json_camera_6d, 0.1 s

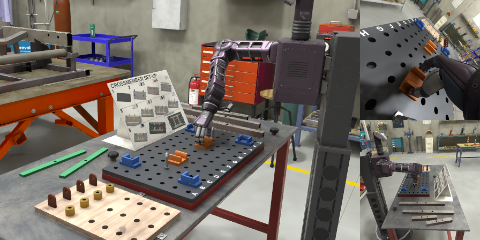R 97 81 1540, -4 95 30, -54 23 -81, 42, tips 13 10 105, 20 65 105, 5 65 105, -8 36 47, -18 35 42. Base. Camera 588, 3 -95 -31
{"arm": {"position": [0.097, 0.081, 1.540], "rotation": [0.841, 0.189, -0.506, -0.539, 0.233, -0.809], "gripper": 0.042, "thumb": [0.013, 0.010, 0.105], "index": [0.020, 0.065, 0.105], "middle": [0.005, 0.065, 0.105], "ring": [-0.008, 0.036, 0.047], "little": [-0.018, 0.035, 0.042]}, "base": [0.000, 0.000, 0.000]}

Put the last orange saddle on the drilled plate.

{"arm": {"position": [0.098, 0.082, 1.541], "rotation": [0.841, 0.188, -0.507, -0.540, 0.232, -0.809], "gripper": 0.050, "thumb": [0.013, 0.006, 0.105], "index": [0.020, 0.070, 0.106], "middle": [0.006, 0.070, 0.106], "ring": [-0.009, 0.036, 0.047], "little": [-0.018, 0.035, 0.043]}, "base": [0.000, 0.000, 0.000]}
